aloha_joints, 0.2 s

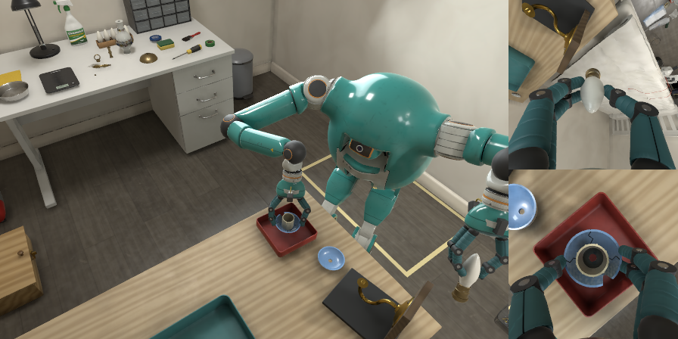R joints 79 57 -45 131 60 -90 141, 469 -93 52, 36 22 -91, 51 -86 0, 72, tips 0 -47 146, 12 44 147, -12 40 147. L joints 145 102 -88 116 -88 91 157, 507 369 302, 48 15 -87, -40 91 -7, 25, tips 0 22 145, 12 -20 147, -12 -21 146. Torso joints 373. Base. Camera 1078 207 968, -57 -41 -71, -59 80 1
[2.523, 1.783, -1.527, 2.017, -1.544, 1.584, 2.748, 0.20, 0.000, 0.022, 0.145, 0.012, -0.020, 0.147, -0.012, -0.021, 0.146, 1.382, 0.994, -0.794, 2.279, 1.048, -1.579, 2.468, 0.57, 0.000, -0.047, 0.146, 0.012, 0.044, 0.147, -0.012, 0.040, 0.147, 0.373, 0.000, 0.000, 0.000]

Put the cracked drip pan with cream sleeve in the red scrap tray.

[2.523, 1.783, -1.527, 2.017, -1.544, 1.585, 2.748, 0.08, 0.000, 0.005, 0.139, 0.012, -0.008, 0.143, -0.012, -0.009, 0.143, 1.348, 0.986, -0.815, 2.266, 1.001, -1.550, 2.456, 0.45, 0.000, -0.038, 0.145, 0.012, 0.036, 0.146, -0.012, 0.033, 0.146, 0.373, 0.000, 0.000, 0.000]
